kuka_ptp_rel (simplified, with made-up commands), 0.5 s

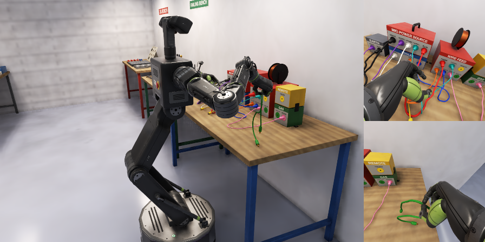R joints 30 78 -12 135 65 -78 83, 423 -288 1091, 20 41 -89, 89 -45 0, 0, tips 18 36 107, 20 51 108, 7 45 62, -10 43 56, -22 42 51. L joints -5 41 26 121 59 -65 55, 461 351 1017, 42 -66 -63, -85 -53 -1, 18, tips 15 -23 124, 15 -70 126, 6 -43 74, -10 -40 66, -21 -39 60. Torso joints 447. Base. Camera -359 -1430 1457, 27 90 -34, 95 -30 -5

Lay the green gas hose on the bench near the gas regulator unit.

R: PTP_REL {A1 2.97, A2 -15.80, A3 -11.24, A4 -8.09, A5 -16.07, A6 -1.72, A7 -3.29}
L: PTP_REL {A1 0.20, A2 0.18, A3 -0.01, A4 0.10, A5 0.02, A6 -0.22, A7 0.26}
L: GRIP(18.3)
SET_torso({t1 -1.8})
